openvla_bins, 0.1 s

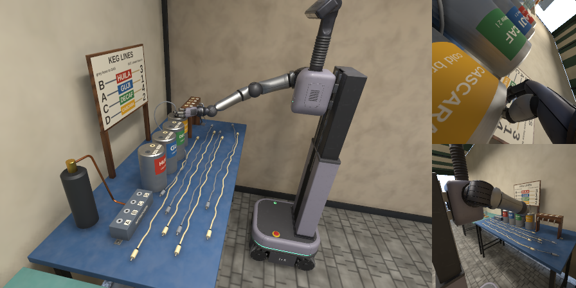R -225 -177 1345, -93 -13 34, -36 26 -90, 8, tips 8 34 104, 20 55 107, 5 54 107, -8 36 47. Base. Camera 726, 5 -87 -48

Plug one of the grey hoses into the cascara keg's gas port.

128 127 126 128 128 128 0 128 128 128 128 128 128 128 128 128 128 128 128 128 128 128
